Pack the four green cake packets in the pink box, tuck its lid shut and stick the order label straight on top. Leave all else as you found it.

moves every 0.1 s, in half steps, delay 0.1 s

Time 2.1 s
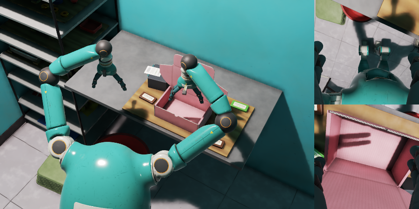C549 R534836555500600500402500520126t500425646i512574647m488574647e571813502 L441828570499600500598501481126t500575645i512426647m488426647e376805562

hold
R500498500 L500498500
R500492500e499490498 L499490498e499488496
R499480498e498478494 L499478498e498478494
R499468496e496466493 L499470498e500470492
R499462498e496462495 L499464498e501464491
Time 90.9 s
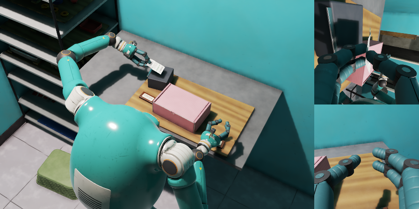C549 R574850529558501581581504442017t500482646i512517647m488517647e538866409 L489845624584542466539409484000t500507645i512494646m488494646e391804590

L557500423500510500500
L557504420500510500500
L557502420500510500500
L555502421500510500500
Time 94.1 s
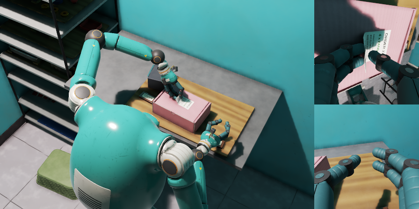C549 R574850529558501581581504442017t500482646i512517647m488517647e538866409 L525853574542586472571449452011t500514645i512486646m488486646e431776594

L509498495511500515500t500505500
L506498495509500516500t500508500i500491501m500491500
L506500495509500516500i500498500m500492500
L509500495511500515500t500506500i500498500m500490500
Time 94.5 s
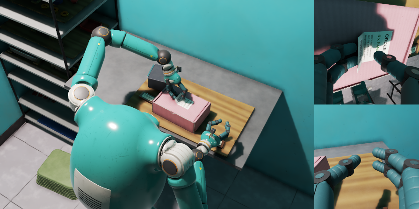C549 R574850529558501581581504442017t500482646i512517647m488517647e538866409 L527853573532592478577461449027t500522645i512476646m488478646e439771591

L509502495511500515500t500505500i500498500m500491500
L507502493509500516500t500505500i500497500m500492500
L507502493511500517500t500505500i500496500m500491500
L509504492512500519500i500495500m500499500
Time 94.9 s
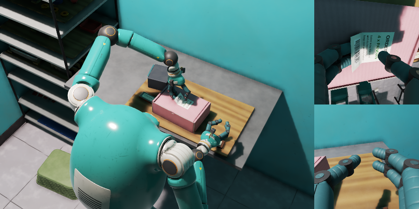C549 R574850529558501581581504442017t500482646i512517647m488517647e538866409 L528853572520597486580475446040t500528645i512473646m488469646e448767588

L510504493515500522500m500502500
L507508496516500523500m500504500
L504508496516500523500
L503508497515500522500i500501500
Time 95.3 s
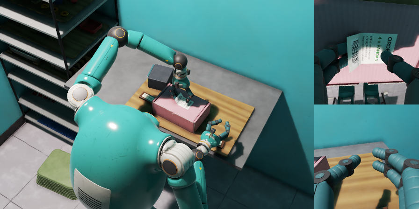C549 R574850529558501581581504442017t500482646i512517647m488517647e538866409 L529854572504600497583495444045t500531645i512468646m488469646e460766581

L503506497515500522500
L503506497513500517500i500502500
L501506499509500513500
Lt500502501
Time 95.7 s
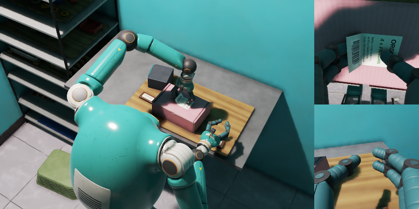C549 R574850529558501581581504442017t500482646i512517647m488517647e538866409 L530855571490599507582512445042t500530645i512470646m488470646e469765575

hold
hold
L488502508493500490500t500505501i500498500m500498500
L480494513485500478500t500506501
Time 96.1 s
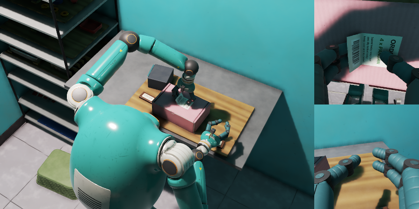C549 R574850529558501581581504442017t500482646i512517647m488517647e538866408 L530855571490599507582513445042t500530645i512470646m488470646e466765577

L472490517487500480500t500505501e433488537
L472488517489500485500t500501500e445488526
L481488512492500491500t500499500
L490490507495500491500
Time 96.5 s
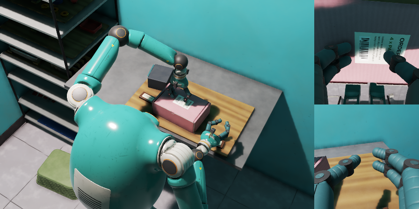C549 R574850529558501581581504442017t500482646i512517647m488517647e539866409 L524853575503600498583496444049t500535646i512468646m488468646e454763584

L503490497496500490500
L512492489498500486500
L518496481498500480500
L521502478497500479500
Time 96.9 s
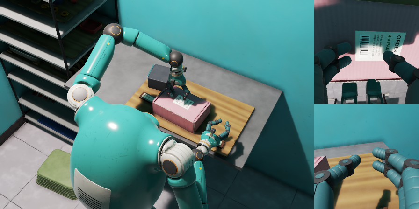C549 R574850529558501581581504442017t500482646i512517647m488517647e539866409 L526851573513599496582487445049t500534646i512468646m488468646e450762585

L518510481499502484500
L515514486
L509514492501500499500
L503512497
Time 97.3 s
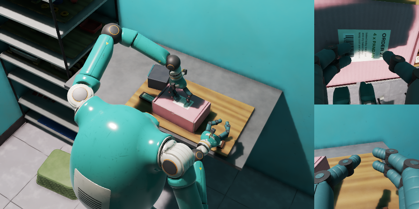C549 R574850529558501581581504442017t500482646i512517647m488517647e539866409 L529853570522597495580479444049t500534646i512468646m488468646e451764585

L500508500
hold
Lt500499500
Lm500499501
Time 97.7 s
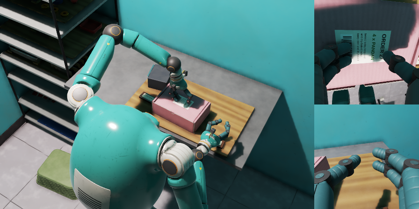C549 R574850529558501581581504442017t500482646i512517647m488517647e539866409 L530854570522598495580480444048t500534646i512468646m488469646e451764585

hold
L504504496
L513504491
L523506484m500499501
L532506479
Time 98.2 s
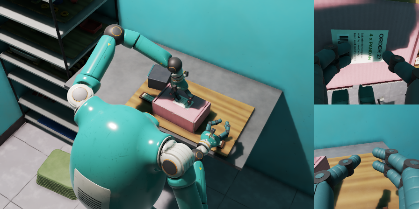C549 R574850529558501581581504442017t500482646i512517647m488517647e538866409 L532854568521598496580480444048t500533646i512468646m488468646e454764584

L536506475
L539506475
L536506477499500499500
L530506483497500500500
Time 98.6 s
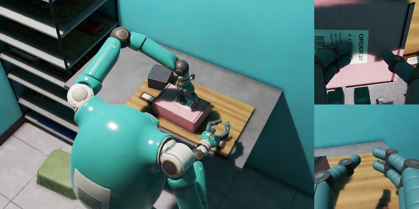C549 R574850529558501581581504442017t500482646i512517647m488517647e538866409 L540854563521598495580480444048t500533646i512468646m488467646e461766581

L521506494491500503500m500501501
L514506503486500508500
L510504510481500509500
L505504512483500508500
